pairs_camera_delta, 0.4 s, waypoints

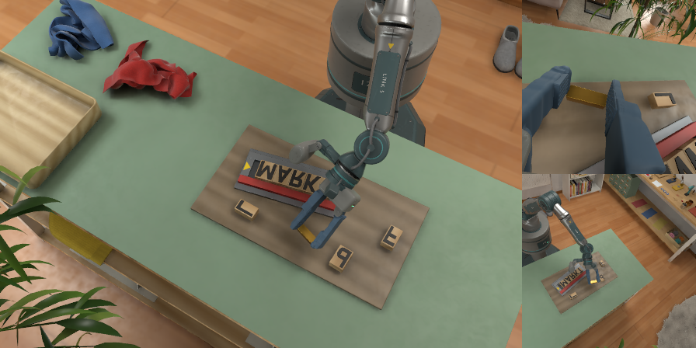R 86 120 1237, -63 73 27, -63 -68 37, 51. Base. Camera 1221, -4 -49 -87

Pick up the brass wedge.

position x=-46 y=-93 z=+27 rotation rx=+2.9 ry=+11.8 rz=+22.7 grip=-11 | base forward=+0 left=+0 turn_left=+0.0
